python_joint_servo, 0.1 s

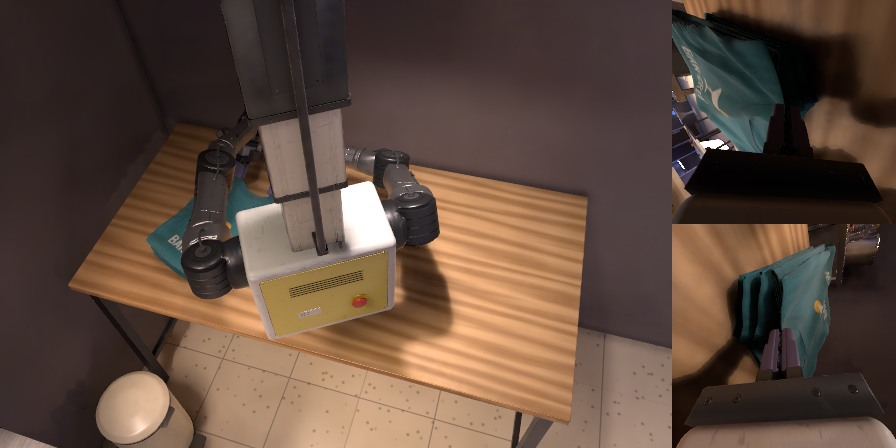R joints 59 12 -75 61 126 -79 -4, 498 54 85, -58 70 -42, -26 33 91, 2. L joints 79 -1 -110 30 89 -109 -109, 612 149 91, -41 50 -76, 48 -58 -65, 5. Torso joints 430. Base. Camera -712 73 1450, 60 -10 -79, -25 -97 -6
right.servo_j([1.024, 0.213, -1.315, 1.070, 2.196, -1.386, -0.074])
right.gripper.move(0.002)
left.servo_j([1.377, -0.023, -1.926, 0.527, 1.551, -1.902, -1.903])
left.gripper.move(0.005)
torso.move(0.430)
base.move(0.000, 0.000, 0.000)

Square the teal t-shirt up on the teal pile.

right.servo_j([1.026, 0.213, -1.314, 1.066, 2.197, -1.389, -0.075])
right.gripper.move(0.019)
left.servo_j([1.377, -0.024, -1.926, 0.526, 1.551, -1.902, -1.903])
left.gripper.move(0.019)
